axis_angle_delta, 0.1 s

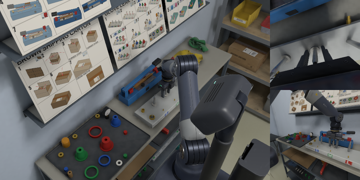R 456 -366 893, -1 0 -100, -5 -100 0, 44. Base. Camera -157 665 2114, 45 -54 -71, -77 -64 0

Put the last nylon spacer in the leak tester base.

position: -0.2 0.1 0.3
base: 0.0 0.0 0.0
